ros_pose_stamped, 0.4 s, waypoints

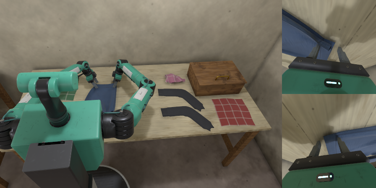R 739 -203 28, -7 37 -92, -100 0 8, 58. L 746 -57 26, -7 -38 -92, 100 0 -8, 61. Base. Camera -430 -254 1169, 67 -10 -74, -12 -99 3
right_pose: {position: {x: 0.7387, y: -0.2030, z: 0.0279}, orientation: {x: -0.688, y: 0.699, z: 0.161, w: 0.109}}
right_gripper: {position: 0.0582}
left_pose: {position: {x: 0.7462, y: -0.0565, z: 0.0256}, orientation: {x: 0.687, y: 0.699, z: -0.164, w: 0.109}}
left_gripper: {position: 0.0611}
base: {forward: 0.0000, left: 0.0000, turn_left: 0.000}

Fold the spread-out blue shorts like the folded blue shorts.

right_pose: {position: {x: 0.7382, y: -0.2030, z: 0.0174}, orientation: {x: -0.688, y: 0.699, z: 0.161, w: 0.109}}
left_pose: {position: {x: 0.7462, y: -0.0570, z: 0.0150}, orientation: {x: 0.688, y: 0.699, z: -0.164, w: 0.109}}
base: {forward: -0.0002, left: -0.0001, turn_left: 0.000}
